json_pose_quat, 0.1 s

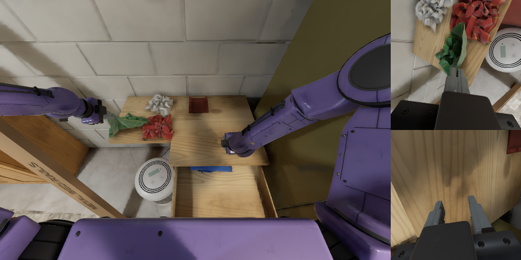R 465 -160 940, 53 4 -85, 85 6 53, 46. L 527 394 1075, 51 -8 -86, -86 -15 -49, 2. Base. Head 0 54. Camera 123 1 1529, 58 0 -81, 0 -100 0
{"right": {"position": [0.465, -0.160, 0.940], "rotation": [0.188, 0.655, 0.704, 0.202], "gripper": 0.046}, "left": {"position": [0.527, 0.394, 1.075], "rotation": [0.142, -0.723, 0.637, -0.227], "gripper": 0.002}, "base": [0.000, 0.000, 0.000], "head": [-0.001, 0.949]}

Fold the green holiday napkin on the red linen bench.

{"left": {"position": [0.529, 0.389, 1.128], "rotation": [0.095, -0.702, 0.666, -0.233], "gripper": 0.000}, "base": [0.000, 0.000, 0.001], "head": [-0.001, 0.946]}
